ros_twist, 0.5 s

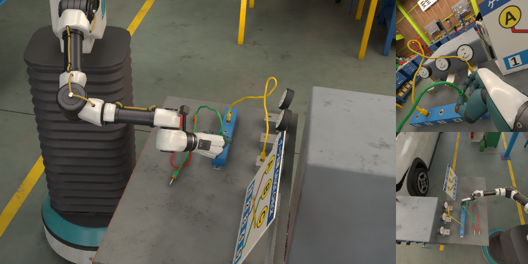R 516 -425 96, 40 81 -43, 89 -45 0, 3, tips 18 32 107, 18 56 109, 7 45 62, -10 43 56, -22 42 51. Base. Camera 412 -1885 1214, 1 80 -60, 100 1 3

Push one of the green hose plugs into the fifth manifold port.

twist: {linear: {x: 0.002, y: -0.009, z: -0.032}, angular: {x: -0.12, y: 0.00, z: 0.00}}
gripper: {position: 0.000}
thumb: {thumb_x: 0.000, thumb_y: 0.000, thumb_z: 0.000}
index: {index_x: 0.000, index_y: 0.000, index_z: 0.000}
middle: {middle_x: 0.000, middle_y: 0.000, middle_z: 0.000}
ring: {ring_x: 0.000, ring_y: 0.000, ring_z: 0.000}
little: {little_x: 0.000, little_y: 0.000, little_z: 0.000}
cmd_vel: {linear: {x: 0.000, y: 0.000}, angular: {z: 0.000}}
